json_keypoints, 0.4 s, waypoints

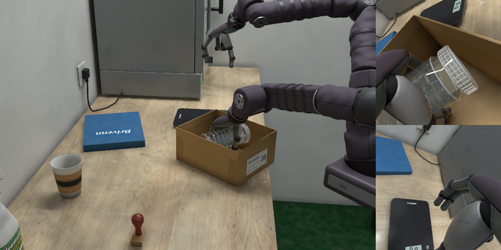R 185 -710 1153, 0 0 -100, 24 -97 0, 84, tips 15 -8 139, 24 91 141, 6 91 141, -9 32 70, -22 32 62. L 312 -508 920, 0 0 -100, 16 99 0, 9, tips 15 -27 137, 21 -57 139, 4 -44 137, -12 -52 135, -28 -69 120. Camera 1234 427 1624, -56 -71 -43, -78 62 0
{"right": {"points": [184.9, -710.4, 1273.3, 172.5, -659.9, 1153.2, 197.5, -761.0, 1153.3], "thumb": [14.6, -7.7, 139.4], "index": [23.6, 91.4, 140.7], "middle": [6.3, 91.4, 140.5], "ring": [-8.9, 32.4, 70.1], "little": [-22.1, 32.0, 62.3]}, "left": {"points": [312.0, -508.3, 1040.1, 314.1, -493.6, 920.1, 309.6, -522.1, 920.0], "thumb": [15.2, -27.0, 137.5], "index": [21.4, -57.2, 139.1], "middle": [4.2, -44.4, 137.2], "ring": [-12.3, -51.6, 134.5], "little": [-28.0, -68.9, 119.8]}}

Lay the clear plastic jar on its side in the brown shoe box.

{"right": {"points": [184.0, -710.4, 1273.1, 171.7, -660.1, 1153.1, 196.6, -761.0, 1153.2], "index": [23.5, 91.3, 140.7], "middle": [6.5, 92.0, 140.4], "ring": [-8.9, 32.6, 69.6], "little": [-22.1, 32.2, 62.1]}, "left": {"points": [312.1, -507.4, 1018.7, 314.7, -492.3, 898.7, 309.9, -522.4, 898.7], "thumb": [15.2, -25.0, 137.6], "index": [21.2, -59.3, 139.4], "middle": [4.2, -46.0, 137.4], "ring": [-12.3, -53.6, 134.5], "little": [-28.0, -70.8, 119.8]}}
